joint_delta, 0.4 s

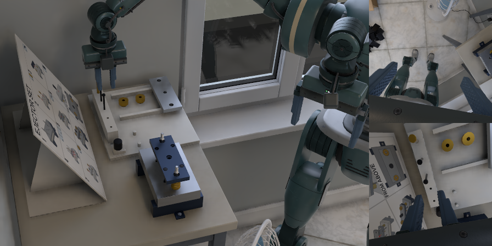R joints 8 111 -49 79 -56 59 -80, 267 -671 153, 1 1 -100, -75 66 0, 25. L joints 117 9 -88 88 -63 97 -98, 385 -35 389, 0 0 -100, 0 -100 0, 110. Torso joints 485. Base. Camera 1318 185 1171, -66 -38 -65, -53 85 4

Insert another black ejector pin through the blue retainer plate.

R497472494456497500472500 L500499500500500500500500
